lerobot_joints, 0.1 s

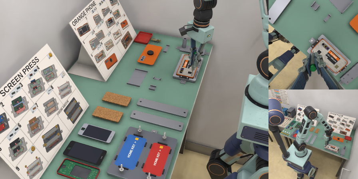R joints 28 19 -10 129 8 33 78, 322 -220 98, 1 1 -100, 85 -53 0, 11. Torso joints 399. Base. Camera 177 984 933, 25 -72 -64, -94 -34 2
{"j1.pos": 28.0, "j2.pos": 18.9, "j3.pos": -10.5, "j4.pos": 128.7, "j5.pos": 7.6, "j6.pos": 32.8, "j7.pos": 77.6, "grip.pos": 8, "t1.pos": 398.9, "forward.pos": 0.0, "left.pos": 0.0, "turn_left.pos": 0.0}

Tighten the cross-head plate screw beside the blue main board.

{"j1.pos": 21.7, "j2.pos": 20.0, "j3.pos": -17.3, "j4.pos": 128.9, "j5.pos": 11.3, "j6.pos": 32.4, "j7.pos": 100.7, "grip.pos": 0, "t1.pos": 398.5, "forward.pos": 0.0, "left.pos": 0.0, "turn_left.pos": 0.0}
